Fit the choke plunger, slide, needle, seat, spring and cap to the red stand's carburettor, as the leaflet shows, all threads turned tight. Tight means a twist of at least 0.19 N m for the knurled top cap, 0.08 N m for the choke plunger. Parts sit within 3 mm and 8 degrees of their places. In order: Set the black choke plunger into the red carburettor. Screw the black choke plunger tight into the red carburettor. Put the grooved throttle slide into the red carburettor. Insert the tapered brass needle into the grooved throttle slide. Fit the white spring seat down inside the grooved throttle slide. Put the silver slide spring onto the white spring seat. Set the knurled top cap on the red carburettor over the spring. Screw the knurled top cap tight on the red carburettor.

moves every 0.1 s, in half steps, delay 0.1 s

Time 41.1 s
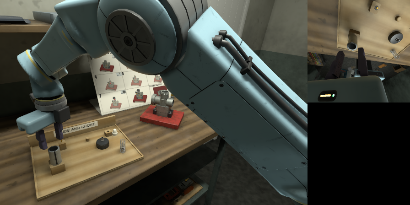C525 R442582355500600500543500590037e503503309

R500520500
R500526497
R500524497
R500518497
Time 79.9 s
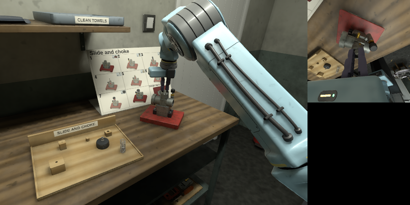C525 R518573438498600510597500523010e524506353

R503500497513500504500
R501500496514500502500
R501500496514500502500
R501500496513500504500
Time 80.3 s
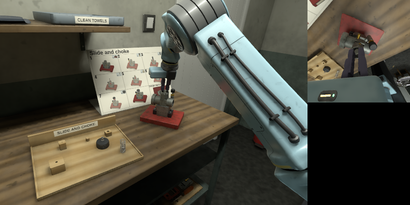C525 R518573438495598520597500523010e523502348

R501502496513500504500
R501502496514500502500
R501502496510500501500
hold
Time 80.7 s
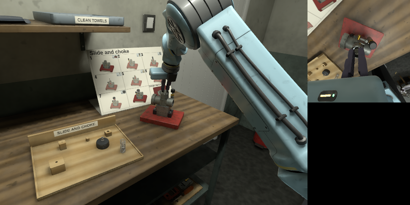C525 R518572437493595530597500523010e523499344

hold
R501504499504500501500
R500502497511500502500
R501502496513500504500
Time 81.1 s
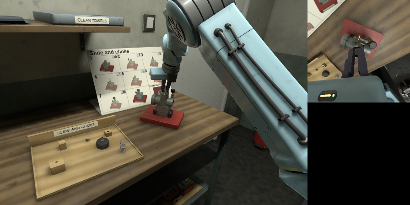C525 R518572437492594534597500523010e523498342

R501502496511500502500
R500502497511500502500
R500502497511500502500
R501504496513498504500
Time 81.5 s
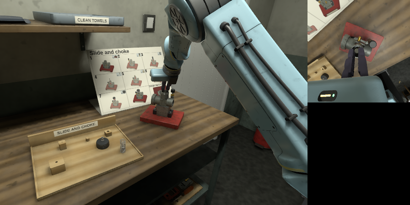C525 R518572437490590542597500523010e523495339

R501504496514498502500
R500504494511500502500
R498504496511500502500
R500504497513500504500
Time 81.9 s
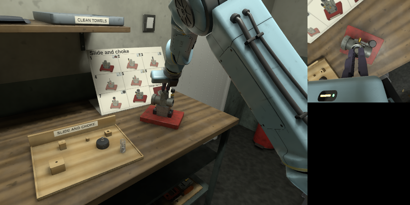C525 R519572436487585551597500523010e526492337

R501504496513500504500
R500504497511500502500
R500500497511500502500
R500498497507500501500
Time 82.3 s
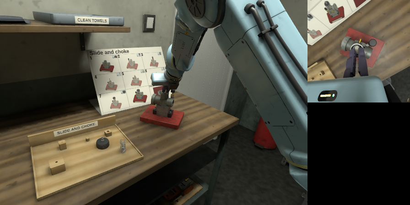C525 R518572436486579559597500523007e530489336

hold
R499500499
hold
R500500500500500500512
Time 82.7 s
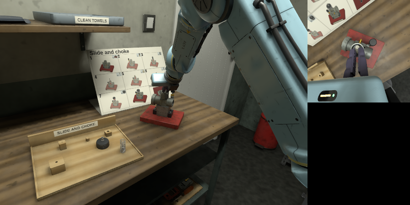C525 R518572435486578561597500523007e530488336

R500496500
R501492501497502500500
R500492503490504499500
R497496503483506498500
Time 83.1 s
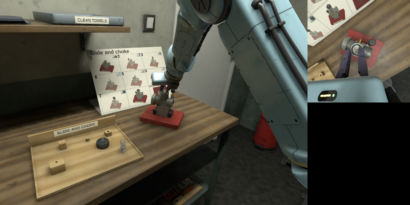C525 R519571436486580559598501522019e528490335

R499498504476510497500
R502500504470516497500
R503502505467518498500
R502504504464516498500
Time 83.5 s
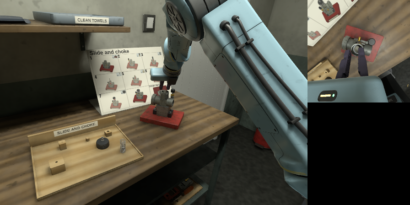C525 R519571436493591542599502512019e520498338

R504504504464516498500
R503504505464516498500
R502502504467514498500
R502502504469514499500
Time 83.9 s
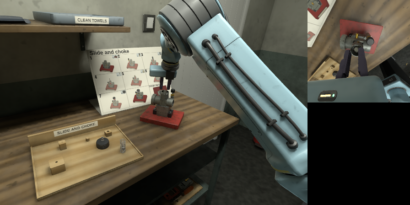C525 R519571437499598517600501500019e520505349

R500502503474512499500
R501504501483508498500
R500502500490504499500
R500500500
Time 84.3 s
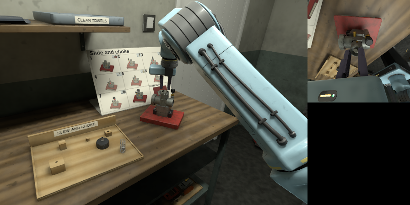C525 R519572438500600504600500493019e522510355

hold
hold
R499504501500500500497
R497506500
R497508500
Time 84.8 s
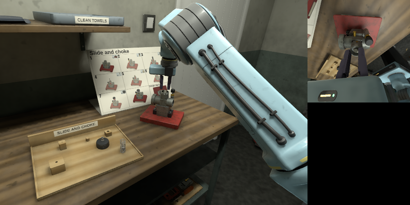C525 R519572438500600503600500493016e522510356

R497506500
hold
R500504500
R500504500
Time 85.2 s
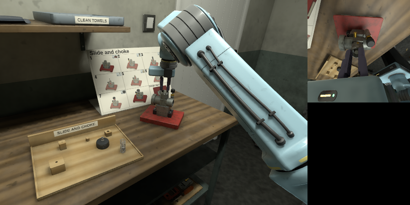C525 R519573438501600503600500493016e522511356

hold
hold
R499502501500500500492
hold
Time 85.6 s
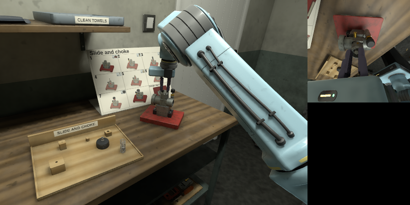C525 R519573438500600503600500493016e522511356

R500502500
hold
hold
R500502500500502500496
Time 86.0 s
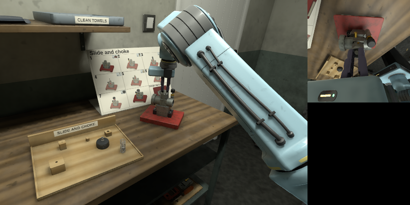C525 R519573438500600503600500493011e522511356

hold
R501502501500500500500
hold
hold
R501500499506500500500
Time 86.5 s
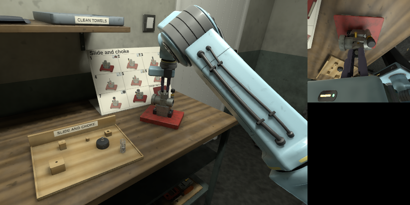C525 R519573438500600503600500493011e522511356

R501500499514500499500
R501498499517500499500
R501498499515500498500
R500498497514500499500
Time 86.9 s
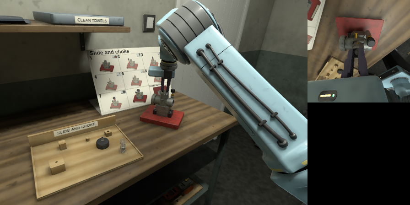C525 R519573438500599512600501492011e519508351

R500498497516500501500
R501498499517500499500
R500498497517500499500
R500498497514500499500
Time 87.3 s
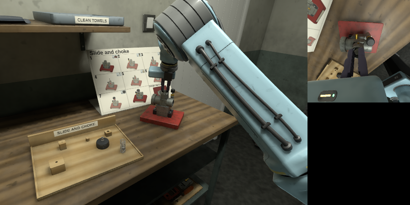C525 R519573437500597524600502493011e517506345

R500498497514500499500
R500500497517500499500
R500500497517500499500e486496474
R500498497516500501500e482502476
